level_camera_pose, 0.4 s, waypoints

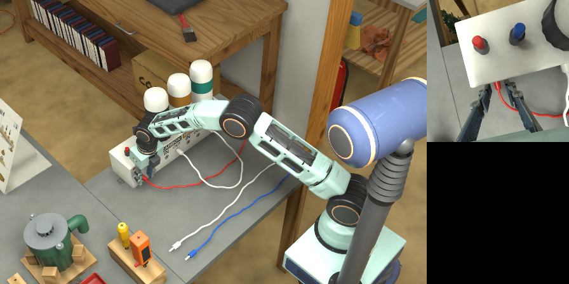R -241 1364 1119, -15 98 15, 71 1 70, 36. Base. Camera 1422, 0 73 68, 100 0 0
R440841530485598515571501570036 B500500500

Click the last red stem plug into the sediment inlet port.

R447831530486598516579501562036
